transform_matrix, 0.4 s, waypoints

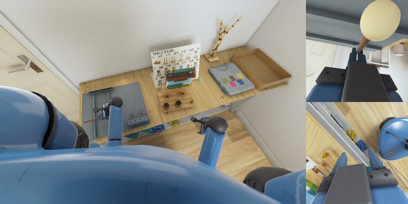R 360 -244 854, 25 -2 -97, -97 2 -25, 66. L 291 440 810, -31 64 -71, -89 -46 -2, 8. Base. Camera 94 14 1558, 47 10 -88, 21 -98 0
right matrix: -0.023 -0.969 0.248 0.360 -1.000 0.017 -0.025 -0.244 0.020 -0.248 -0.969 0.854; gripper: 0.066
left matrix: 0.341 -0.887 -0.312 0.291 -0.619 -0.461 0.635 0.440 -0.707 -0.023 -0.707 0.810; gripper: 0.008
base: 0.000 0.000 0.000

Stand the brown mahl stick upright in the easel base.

left matrix: 0.470 -0.883 0.016 0.399 -0.746 -0.387 0.542 0.343 -0.473 -0.267 -0.840 0.837; gripper: 0.000
